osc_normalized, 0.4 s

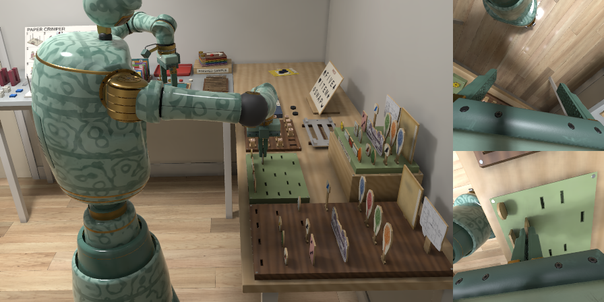R 531 -118 39, 0 0 -100, 91 -42 0, 3. L 319 222 220, 0 0 -100, 0 100 0, 110. Base. Camera -122 -1271 748, 36 81 -47, 91 -42 -2

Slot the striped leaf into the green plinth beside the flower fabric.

[-0.003, -0.007, 0.020, 0.000, 0.000, 0.000, 0.68, 0.000, 0.000, 0.000, 0.000, 0.000, 0.000, -1.00, 0.000, 0.000, 0.000]
